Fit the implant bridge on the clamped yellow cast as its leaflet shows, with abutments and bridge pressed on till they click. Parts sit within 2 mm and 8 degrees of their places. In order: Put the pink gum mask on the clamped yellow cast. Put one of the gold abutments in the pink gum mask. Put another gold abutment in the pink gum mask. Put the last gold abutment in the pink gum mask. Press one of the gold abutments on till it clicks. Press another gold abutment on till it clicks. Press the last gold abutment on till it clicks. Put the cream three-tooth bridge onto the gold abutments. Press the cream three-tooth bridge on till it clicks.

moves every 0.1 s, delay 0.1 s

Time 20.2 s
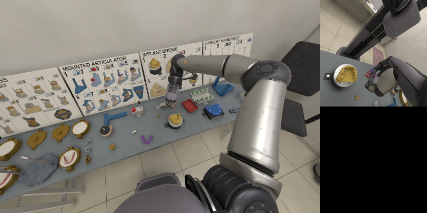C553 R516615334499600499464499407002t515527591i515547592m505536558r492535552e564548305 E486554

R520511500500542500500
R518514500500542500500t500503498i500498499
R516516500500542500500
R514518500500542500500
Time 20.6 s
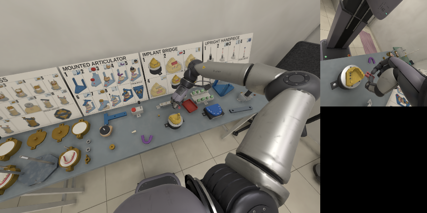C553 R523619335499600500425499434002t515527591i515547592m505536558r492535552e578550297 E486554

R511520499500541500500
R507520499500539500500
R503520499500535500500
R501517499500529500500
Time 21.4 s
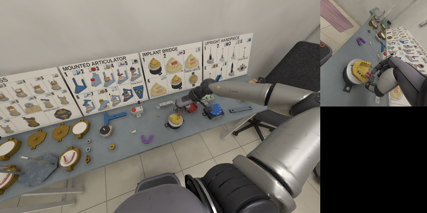C553 R527630335499600500400499500002t515527590i515547592m505536558r492535552e591555285 E486554

hold
R499500500500500499500
hold
hold
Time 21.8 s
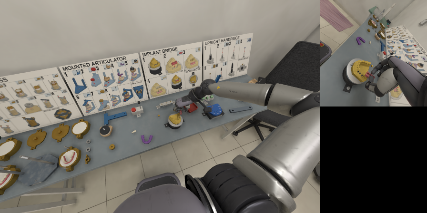C553 R527631335500600500400500500002t515527590i515547592m505536558r492535552e591555285 E486554

R499499499
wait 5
R498500500
hold
hold
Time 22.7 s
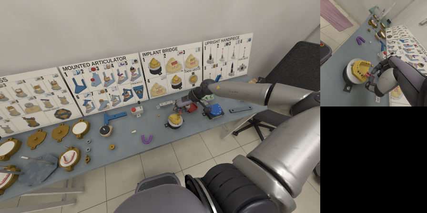C553 R527631335500600500400500500002t515527590i515547592m505536558r492535552e591555285 E486554

hold
R498503495506497500500
R497507492512493501500
R497512490516491501500
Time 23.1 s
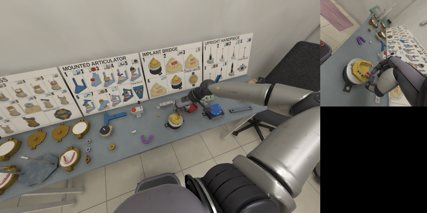C553 R526632334500600505400500498002t515527590i515547592m505536558r492535552e592555284 E486554

R497514491517490501500
R497513494512493501500
R498509496
R499505498
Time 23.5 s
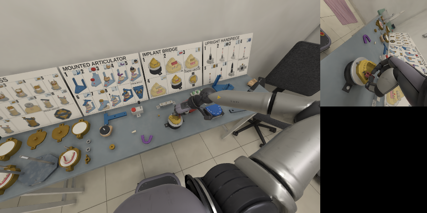C553 R526636332498598519401500489002t514527590i515547592m505536558r492535552e594558282 E486554

R499503498
R499502498499500499500
R499502499498500499500
R499503500495500499500
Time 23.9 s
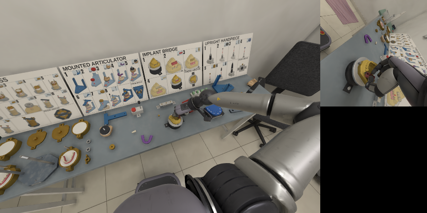C553 R526637332498598520401500488002t514527590i515547592m505536558r492535552e595559282 E486554

R499504500494500499500
R499505500494500499500
R499505500495500499500
R500505501
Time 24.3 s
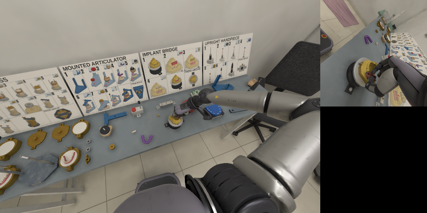C553 R525638332499599513401500488002t514527590i515547592m505536558r492535552e593558285 E486554

R500505501
R500505500
R499505500
hold
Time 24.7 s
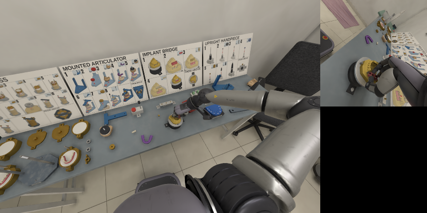C553 R526639332499599512401500488002t514527589i515547592m505536558r492535552e592558285 E486554

R499502500
hold
hold
hold
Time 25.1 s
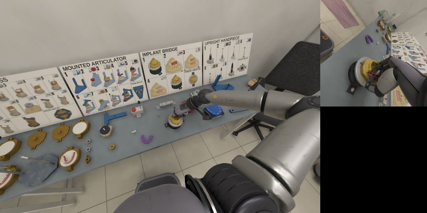C553 R526640332499599512401500488002t514527589i515547592m505537558r492535552e592558286 E486554

R499501499
hold
hold
Rt501502500
R500501500
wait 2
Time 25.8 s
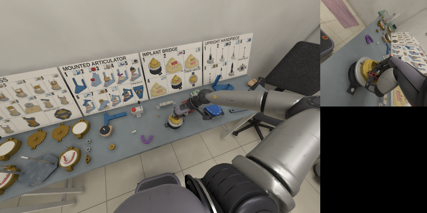C553 R526640332499599512401500488003t515527590i515547592m505537558r492535552e592558286 E486554

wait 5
Rt500501500i500499500
Rt500499500i500499500
Rt500498500i500502500
Rt500497500i500503500
Rt500496500i500504500
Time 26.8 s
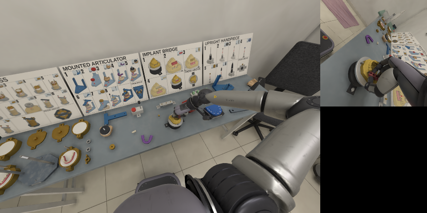C553 R526640332499599512401500488005t515525590i515548592m505537558r492535552e592559286 E486554

Rt500498500
Rt500501500i499502500
hold
Ri499502500
hold
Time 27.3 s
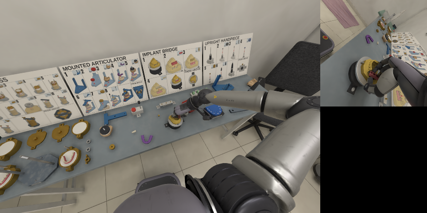C553 R526640332499599512401500488008t515524590i515551591m505537558r492535552e592559286 E486554

hold
Rt500497500i499506500m500500501r500500501
Ri499507500m500500503r500499502
Ri499508501m500499504r500499503
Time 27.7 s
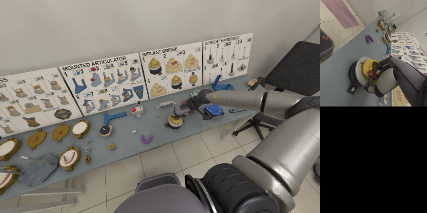C553 R526640332499599512401500488010t515523590i515553591m505537558r492535552e592559285 E486554

R498501499i499507501m500499505
R498501499501500500500i499506501m500500504
R498500498507501500500m500501505
R498499498513502499500i499505501
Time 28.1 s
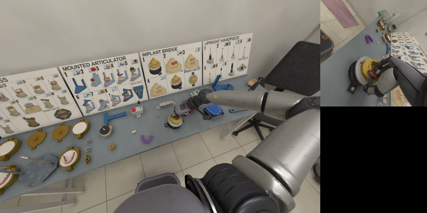C553 R526640332498599512401500489013t515521590i514557591m505535560r492534555e592559285 E486554

R498498498518502499500m500501505
R498497498520502499500
R498496498521502500500i499503501
R497496498522503500500
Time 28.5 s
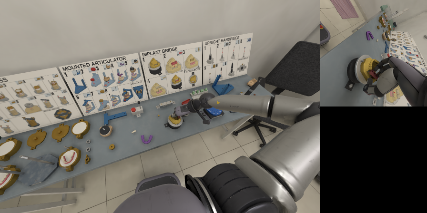C553 R526639333500595532400502492014t515521590i514559591m505537565r492534555e595557280 E486554

R497496497521503500500m500500498
R498497497519502500500i500501501m500500497
R498498497513501500500
R499499498t500500501i500500501
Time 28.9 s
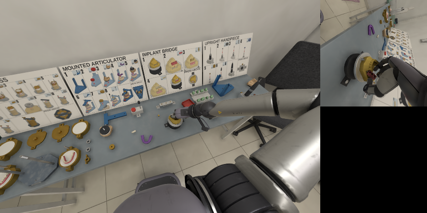C553 R526638333501585553400503496015t515521590i514560592m505537563r492534555e583539285 E486554

hold
Ri499500500
R500499499501500499500i500499499
hold
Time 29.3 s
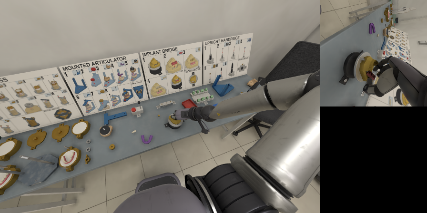C553 R526637333501583556400503496014t515521591i514559593m505537563r492534555e580537286 E486554

R499499500i500499499
hold
R499500500i500499500
hold
hold
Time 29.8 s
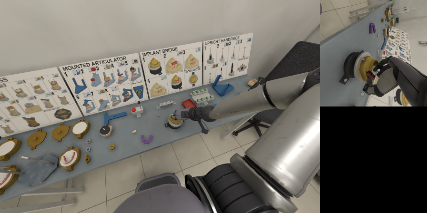C553 R526637333501583556400504496014t515521591i514558592m505537562r492534555e579536286 E486554

Ri500499500
Rt500505500i501495500
R498500500
Ri501495500
Ri500495500
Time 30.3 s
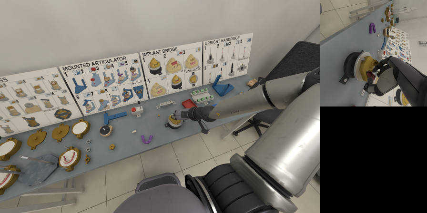C553 R526637333501583556400504496007t515525591i515553592m505537562r492534555e579536287 E486554

Rt500501500i500495500
Rt500502500i501495500
Rt500503500i501495500
Rt500499499i500499499
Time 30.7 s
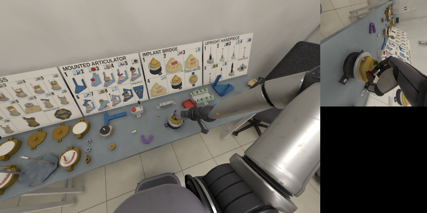C553 R526637333501583556400504496004t515526591i515549592m506537562r492534555e579536287 E486554

Rm500500499
Rr500500499
Rt500501500i500499500m500500499
hold
